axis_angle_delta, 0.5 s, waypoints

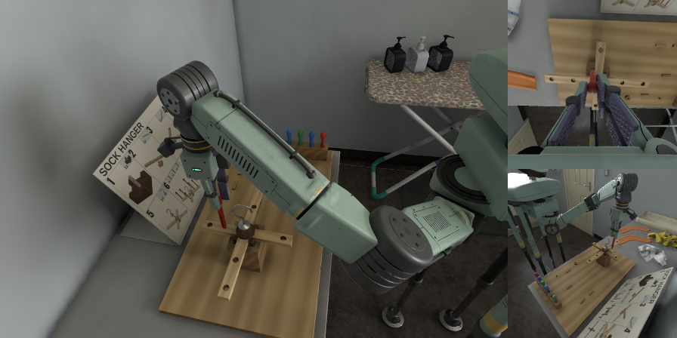R 733 32 271, 0 0 -100, -18 -98 0, 16. Base. Camera 600 451 757, 9 -71 -70, -100 -4 -9

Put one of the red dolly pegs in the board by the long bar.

position: -1.1 12.4 -1.2; rotation: -0.02 -0.12 0.99 0.5; gripper: 0.0
